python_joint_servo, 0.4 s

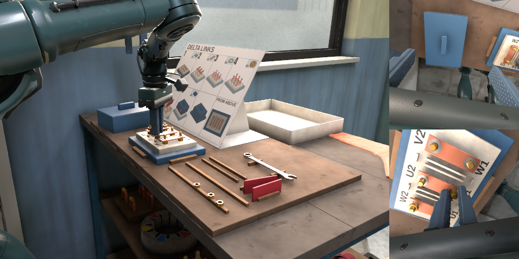R joints 102 -3 -113 77 -72 70 127, 448 72 76, 0 -1 -100, -79 -61 0, 13. L joints 108 52 -89 84 -81 106 -147, 498 321 266, 0 0 -100, 0 -100 0, 110. Torso joints 388. Base. Camera 79 -711 355, 50 81 -31, 85 -53 0
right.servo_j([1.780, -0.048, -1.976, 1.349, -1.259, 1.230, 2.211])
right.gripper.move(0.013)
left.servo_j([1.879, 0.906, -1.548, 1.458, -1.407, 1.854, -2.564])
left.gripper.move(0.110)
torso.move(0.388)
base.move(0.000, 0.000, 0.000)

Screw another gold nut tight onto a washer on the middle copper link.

right.servo_j([1.814, -0.062, -2.021, 1.351, -1.214, 1.193, 2.784])
right.gripper.move(0.023)
